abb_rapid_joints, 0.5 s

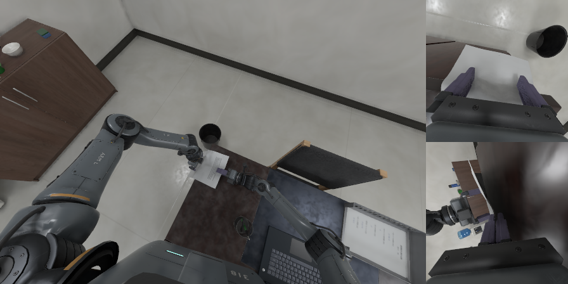R joints 19 28 -67 73 -24 15 -75, 368 17 787, 16 88 -45, -8 -45 -89, 6. L joints 65 23 -125 79 -42 -15 47, 394 169 747, 1 0 -100, 98 -17 1, 94. Torso joints 549. Base. Head 15 69. Camera 214 15 1656, 35 9 -93, 26 -97 0
T_ROB_R: MoveAbsJ [19.1,28.5,-67.2,73.4,-23.6,15.1,-74.9], vmax, fine, tool0;
T_ROB_R: g_MoveTo 5.9;
T_ROB_L: MoveAbsJ [65.3,22.8,-124.8,79.2,-42.3,-15.0,47.2], vmax, fine, tool0;
T_ROB_L: g_MoveTo 93.6;
Set_torso [548.9];
Set_base [0.0,0.0,0.0];
Set_head [14.9,68.8];

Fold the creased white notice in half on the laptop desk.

T_ROB_R: MoveAbsJ [18.6,29.2,-66.3,75.2,-23.3,17.1,-74.6], vmax, fine, tool0;
T_ROB_R: g_MoveTo 0.0;
T_ROB_L: MoveAbsJ [72.5,31.5,-125.5,89.1,-44.8,-14.4,46.5], vmax, fine, tool0;
Set_head [15.0,68.8];
